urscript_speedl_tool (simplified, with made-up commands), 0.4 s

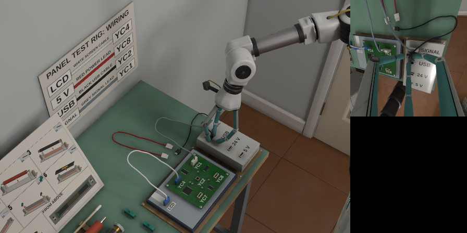R 133 1362 1017, -22 95 -20, 85 29 44, 24, tips 0 -20 200, 17 10 200, -13 8 200. Base. Camera 1437, 0 78 63, 100 0 0

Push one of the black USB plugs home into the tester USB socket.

speedl(in_tool([0.001, 0.000, -0.001, 0.02, 0.01, 0.01]), a=5)
rq_move(220)
set_thumb([0.000, 0.000, 0.000])
set_index([0.000, 0.000, 0.000])
set_middle([0.000, 0.000, 0.000])
set_base([0.000, 0.000, 0.000])
